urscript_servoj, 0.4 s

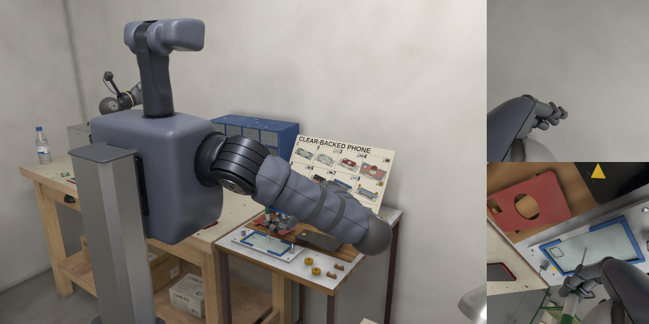R joints 42 45 -61 98 111 -67 103, 419 -46 127, -33 94 4, -1 4 -100, 49, tips 15 13 124, 25 76 125, 4 78 125, -10 43 56, -22 41 51. L joints 33 19 53 134 62 -85 72, 433 406 526, 71 -68 17, -67 -73 -14, 96, tips 15 12 123, 21 -106 124, 4 -106 125, -13 -107 122, -28 -104 102. Torso joints 807. Base. Camera -552 -718 701, 74 59 -32, 61 -79 -4
servoj([0.7356, 0.7896, -1.0620, 1.7159, 1.9379, -1.1646, 1.7931]) # right
rq_move(126) # right
set_thumb([0.015, 0.013, 0.124]) # right
set_index([0.025, 0.076, 0.125]) # right
set_middle([0.004, 0.078, 0.125]) # right
set_ring([-0.010, 0.043, 0.056]) # right
set_little([-0.022, 0.041, 0.051]) # right
servoj([0.5679, 0.3355, 0.9319, 2.3350, 1.0777, -1.4848, 1.2513]) # left
rq_move(0) # left
set_thumb([0.015, 0.012, 0.123]) # left
set_index([0.021, -0.106, 0.124]) # left
set_middle([0.004, -0.106, 0.125]) # left
set_ring([-0.013, -0.107, 0.122]) # left
set_little([-0.028, -0.104, 0.102]) # left
set_torso([0.807])
set_base([0.000, 0.000, 0.0000])

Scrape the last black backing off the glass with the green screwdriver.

servoj([0.7400, 0.7606, -1.0732, 1.7180, 1.9140, -1.1499, 1.8226]) # right
rq_move(165) # right
set_thumb([0.016, 0.024, 0.123]) # right
set_index([0.024, 0.074, 0.125]) # right
set_middle([0.006, 0.075, 0.124]) # right
set_ring([-0.010, 0.044, 0.056]) # right
set_little([-0.021, 0.041, 0.052]) # right
servoj([0.5684, 0.3352, 0.9293, 2.3347, 1.0752, -1.4840, 1.2515]) # left
